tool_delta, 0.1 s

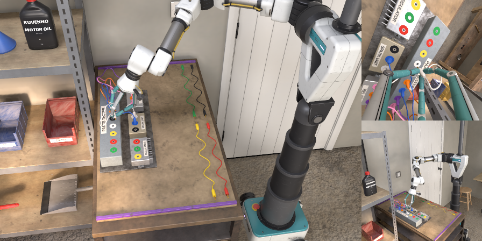R -252 1085 1150, -42 91 -6, -90 -42 -13, 9, tips 0 -12 198, 9 5 198, -9 5 199. Base. Camera 1229, 1 70 72, 100 -2 0

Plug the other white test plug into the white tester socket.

R501506519498500500497t500510497i480491491m521491491 B500500500
